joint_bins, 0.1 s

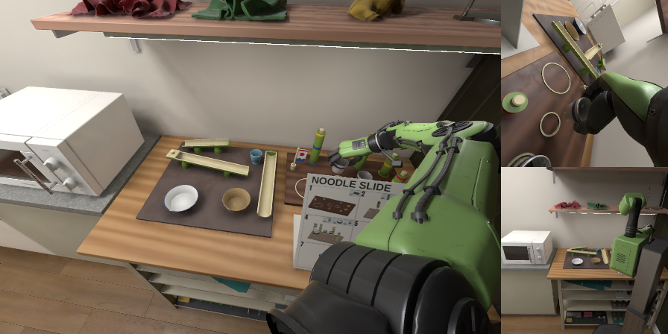R joints -47 90 46 58 45, 337 -688 117, 29 -22 -93, 72 69 6, 45, tips 15 15 124, 24 75 125, 6 75 125, -10 42 56. Torso joints 743. Base. Head -40 45. Camera 113 -53 671, 54 -45 -70, -64 -77 0

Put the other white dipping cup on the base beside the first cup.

128 128 128 128 128 81 128 128 128 128 128 128 128 128 128 128 128 128 122 128 128 128 128 128
